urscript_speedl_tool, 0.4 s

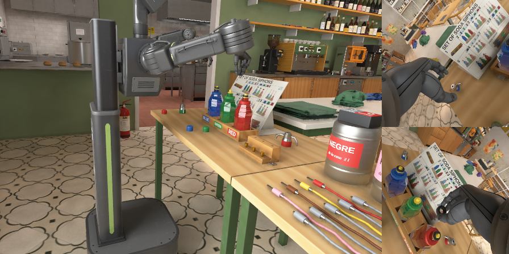R 230 73 1218, 0 100 0, 66 0 75, 17, tips 13 24 105, 18 56 106, 3 53 106, -8 35 48, -18 35 43. L 85 60 1612, 0 100 0, -99 0 -11, 50, tips 13 -8 105, 20 -70 105, 5 -71 105, -8 -34 55, -18 -33 50. Base. Camera 1123, 1 28 96, 100 -5 0

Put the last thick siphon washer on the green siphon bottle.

speedl(in_tool([0.111, 0.065, 0.101, -0.01, 0.01, -0.16]), a=5) # right
rq_move(247) # right
set_thumb([0.000, 0.000, 0.000]) # right
set_index([0.000, 0.000, 0.000]) # right
set_middle([0.000, 0.000, 0.000]) # right
set_ring([0.000, 0.000, 0.000]) # right
set_little([0.000, 0.000, 0.000]) # right
speedl(in_tool([-0.001, -0.001, 0.001, 0.00, 0.00, 0.00]), a=5) # left
rq_move(98) # left
set_thumb([0.000, 0.000, 0.000]) # left
set_index([0.000, 0.000, 0.000]) # left
set_middle([0.000, 0.000, 0.000]) # left
set_ring([0.000, 0.000, 0.000]) # left
set_little([0.000, 0.000, 0.000]) # left
set_base([0.000, 0.000, 0.000])
